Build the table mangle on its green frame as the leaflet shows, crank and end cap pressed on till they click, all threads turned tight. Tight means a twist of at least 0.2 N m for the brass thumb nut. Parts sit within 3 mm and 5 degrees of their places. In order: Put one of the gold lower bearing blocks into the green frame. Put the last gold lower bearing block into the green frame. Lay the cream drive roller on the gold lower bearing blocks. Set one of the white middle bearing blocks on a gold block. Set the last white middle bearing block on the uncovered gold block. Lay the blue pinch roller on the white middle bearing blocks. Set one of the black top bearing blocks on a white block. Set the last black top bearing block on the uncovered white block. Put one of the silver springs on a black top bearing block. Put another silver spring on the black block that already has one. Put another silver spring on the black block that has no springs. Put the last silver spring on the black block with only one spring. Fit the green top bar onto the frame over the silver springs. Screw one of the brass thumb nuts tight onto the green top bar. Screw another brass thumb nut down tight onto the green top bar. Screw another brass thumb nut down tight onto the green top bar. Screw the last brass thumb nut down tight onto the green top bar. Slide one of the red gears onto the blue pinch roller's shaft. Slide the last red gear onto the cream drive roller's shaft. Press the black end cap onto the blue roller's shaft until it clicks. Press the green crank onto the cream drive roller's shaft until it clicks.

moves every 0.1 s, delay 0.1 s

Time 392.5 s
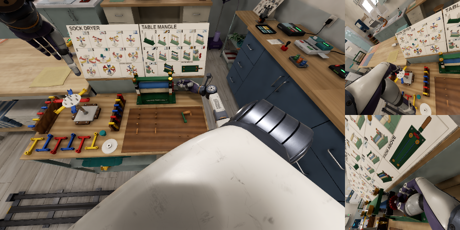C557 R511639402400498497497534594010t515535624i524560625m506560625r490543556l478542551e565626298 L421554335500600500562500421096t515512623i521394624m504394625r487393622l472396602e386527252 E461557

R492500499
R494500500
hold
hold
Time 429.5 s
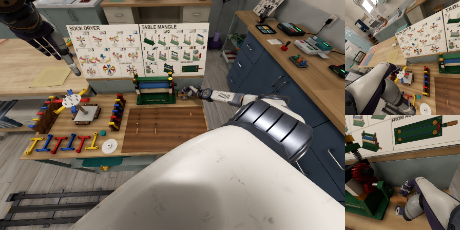C557 R521665402426567505506500600035t515522624i524572625m507572625r490540564l479539557e597592319 L421554335500600500562500421096t515512623i521394624m504394625r487393622l472396602e386527252 E461557

Rr500500502e500507494
Rr500500502l500500502e499511491
Re497516487
Re495521483
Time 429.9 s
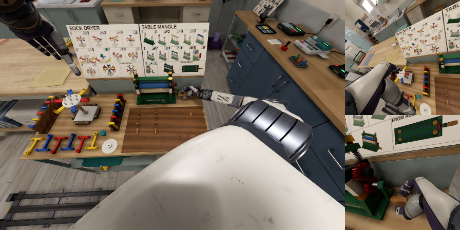C557 R521665402426567504506500600034t515522625i524571625m507572625r490540566l478539559e597595317 L421554335500600500562500421096t515512623i521394624m504394625r487393622l472396602e386527252 E461557

R500500500e492525481
Re488527480
Re485528479
Re481528480
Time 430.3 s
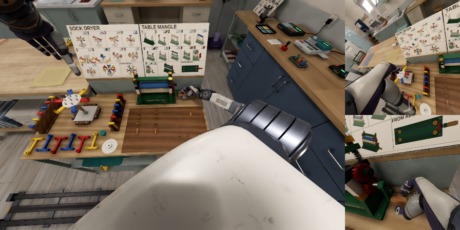C557 R521665402426567504506500600034t515522625i524571625m507572625r490540566l478539559e592608307 L421554335500600500562500421096t515512623i521394624m504394625r487393622l472396602e386527252 E461557

R504496500e487520483
R512488500e502504490
R520480498
R524473495
